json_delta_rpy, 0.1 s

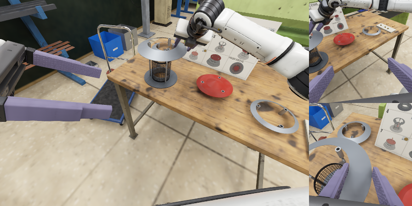R 719 -219 194, 72 -4 -69, -26 -94 -22, 56. L 348 79 298, 20 -83 -52, -95 -29 8, 128. Base. Camera 147 -10 473, 64 -8 -76, -13 -99 0

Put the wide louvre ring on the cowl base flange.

{"right": {"position": {"x": 0.8, "y": 0.4, "z": -2.7}, "grip": 0.39}}
